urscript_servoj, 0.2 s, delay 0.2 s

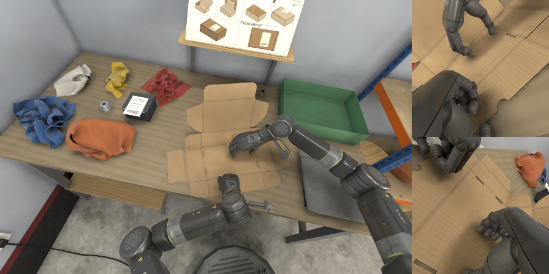R joints 77 26 -68 75 92 -67 -52, 573 -51 18, 13 0 -99, -1 100 0, 63, tips 15 8 124, 21 86 126, 4 85 125, -12 86 122, -28 88 109. L joints 52 27 -64 128 18 -97 62, 425 39 5, 7 -1 -100, -98 20 -7, 10, tips 16 -17 107, 20 -41 82, 6 -43 74, -10 -40 66, -22 -39 60. Torso joints 196. Base. Camera 211 214 734, 54 -14 -83, -16 -99 6
servoj([1.3443, 0.4564, -1.1831, 1.3141, 1.6007, -1.1692, -0.9137]) # right
rq_move(88) # right
set_thumb([0.015, 0.008, 0.124]) # right
set_index([0.021, 0.086, 0.126]) # right
set_middle([0.004, 0.085, 0.125]) # right
set_ring([-0.012, 0.086, 0.122]) # right
set_little([-0.028, 0.088, 0.109]) # right
servoj([0.9141, 0.4695, -1.1119, 2.2276, 0.3152, -1.6978, 1.0751]) # left
rq_move(229) # left
set_thumb([0.016, -0.017, 0.107]) # left
set_index([0.020, -0.041, 0.082]) # left
set_middle([0.006, -0.043, 0.074]) # left
set_ring([-0.010, -0.040, 0.066]) # left
set_little([-0.022, -0.039, 0.060]) # left
set_torso([0.196])
set_base([0.000, 0.000, 0.0000])

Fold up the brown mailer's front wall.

servoj([1.3435, 0.4491, -1.2005, 1.3070, 1.5807, -1.1718, -0.9060]) # right
rq_move(86) # right
set_index([0.022, 0.087, 0.126]) # right
servoj([0.9021, 0.4779, -1.1127, 2.1861, 0.3056, -1.6454, 1.0608]) # left
rq_move(232) # left
set_index([0.020, -0.037, 0.071]) # left
set_middle([0.006, -0.043, 0.075]) # left
set_ring([-0.010, -0.040, 0.067]) # left
set_base([0.000, 0.000, 0.0002])
